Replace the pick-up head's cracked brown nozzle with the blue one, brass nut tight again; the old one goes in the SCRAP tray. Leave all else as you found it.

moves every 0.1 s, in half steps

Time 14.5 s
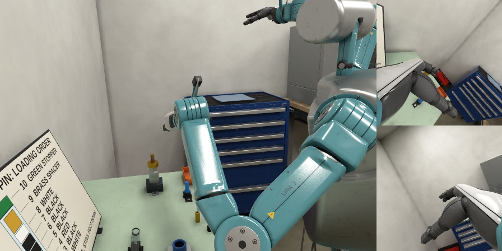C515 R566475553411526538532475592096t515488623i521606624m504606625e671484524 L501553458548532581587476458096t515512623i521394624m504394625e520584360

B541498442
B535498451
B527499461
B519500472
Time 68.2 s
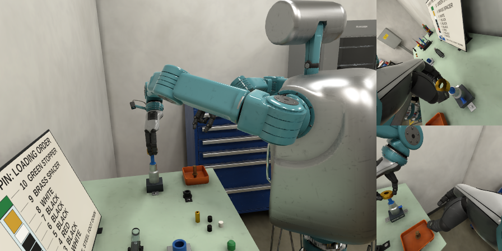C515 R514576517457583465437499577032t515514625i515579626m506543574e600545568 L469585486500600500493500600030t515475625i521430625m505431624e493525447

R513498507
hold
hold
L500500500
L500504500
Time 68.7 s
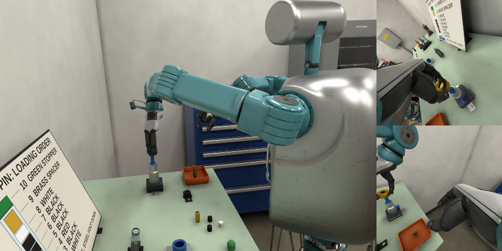C515 R516575518457583465438500578032t515514625i515579626m506543574e601545569 L468586486500600500493500600030t515475625i521430625m505431624e493525447

L500510500
L500512500
L499512498
L499510498
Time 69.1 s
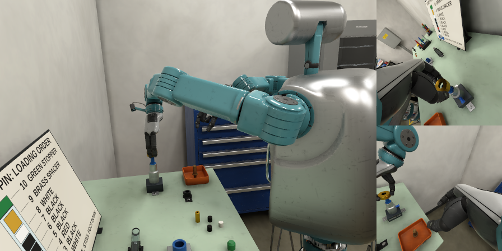C515 R516576518457583465438500578032t515514625i515579626m506543574e601545569 L468588485500600500493500600030t515475625i521430625m505431624e492526447

L500510500
L500510500
L500512500
L500512500
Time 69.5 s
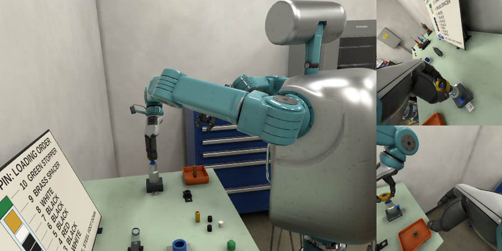C515 R516576518457583465438500578032t515514625i515579626m506543574e601545569 L468590485500600500493500600030t515475625i521430625m505431624e492527447

L500510500
L500510500
L500512500
L500512500
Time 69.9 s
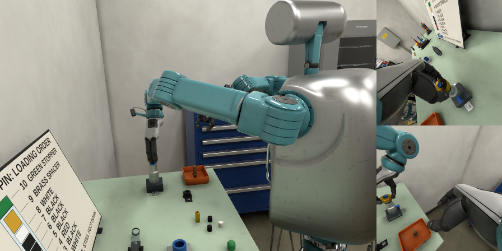C515 R516576518457583465438500578032t515514625i515579626m506543574e601545569 L468592485500600500493500600030t515475625i521430625m505431624e492529447

L500510500
L500510500
L500510500
L500510500
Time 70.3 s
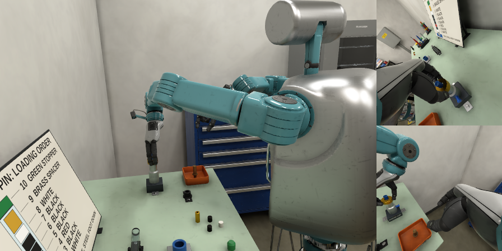C515 R516576518457583465438500578032t515514625i515579626m506543574e601545569 L468595485500600500493500600030t515475625i521430625m505431624e492530447

L500512500
L500512500t500482495m500504499
L500510500
hold
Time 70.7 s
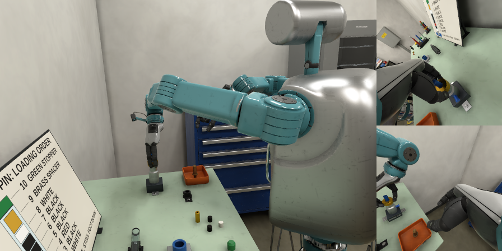C515 R516576518457583465438500578032t515514625i515579626m506543574e601545569 L468597486500600500493500600030t514475625i521430625m504431625e492531448

L500500500
hold
hold
L502500499
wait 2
L502500499500514500500
L502500499500532500500
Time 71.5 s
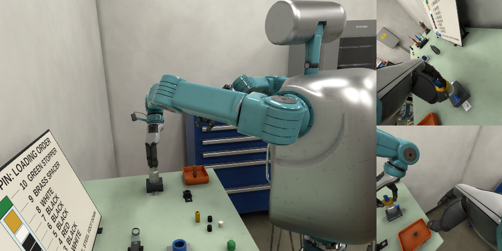C515 R516576518457583465438500578032t515514625i515579626m506543574e601545569 L468597486500600500496500600030t514475624i521430625m504431625e492531447

L502500499500564500500
L502500499500592500500
L501500497500608500500e483456455
L499500498500612500500
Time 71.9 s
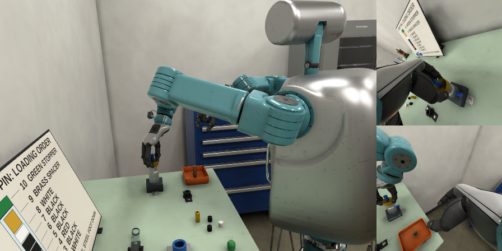C515 R516576518457583465438500578032t515514625i515579626m506543574e601545569 L468597485500600500553500585030t514475624i521430625m504431625e489524440

L500500500500612500500e484458438
L502500499499612498500
L502500499499610498500e471494409
L500502500500610500500
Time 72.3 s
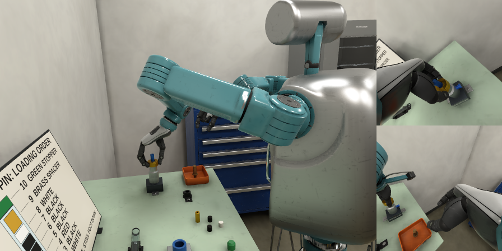C515 R516575518457583465438500578032t515514625i515579626m506543574e601545569 L468597485500600500596500529030t514475624i521429625m504431625e485518425

L502502499502610499500e473524390
L502500499502610499500
L500502500501610497500t502483495m500506498
L502502499499608498500
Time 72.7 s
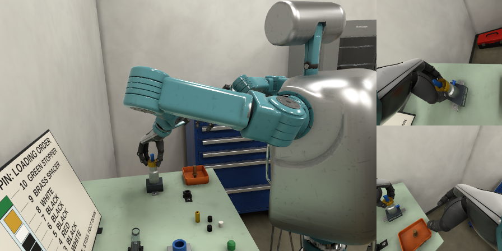C515 R516576518457583465438500578032t515514625i515579626m506543574e601545569 L468597485500600500587500451030t514475624i521429625m504430625e481522403

L502502499500594500500e503506449
L502502499502578499500
L502500499501568497500
L501500502499564498500e495524487
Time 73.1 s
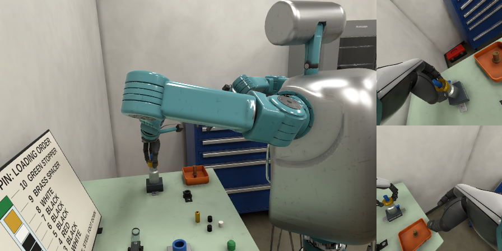C515 R516576518457583465438500578032t515514625i515579626m506543574e601545569 L468597485500600500539500408030t514474624i521429625m504430625e481523394

L501502502500564500500
L502502499500566500500
L502500499499570498500
L503500501499580498500
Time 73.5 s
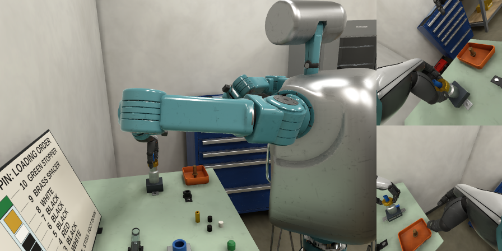C515 R516576518457583465438500578032t515514625i515579626m506543574e601545569 L468597485500600500487500401030t514475624i521429625m504431625e480532394

L503500501500590500500
L503500501500600500500t504482496
L503502501500608500500
L503502501500610500500e506516618
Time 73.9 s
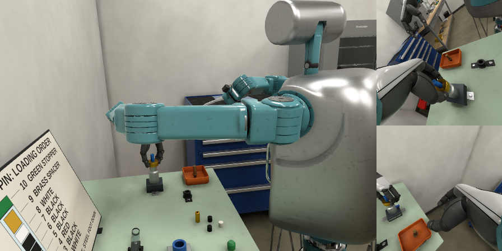C515 R516576518457584466438500578032t515514625i515579626m506543574e601545569 L468597485500600501425500433030t514476624i521430625m504431625e478541409

L503500501498612501500
L502500499496612502500
L502502499498606501500
L504500498498570501500
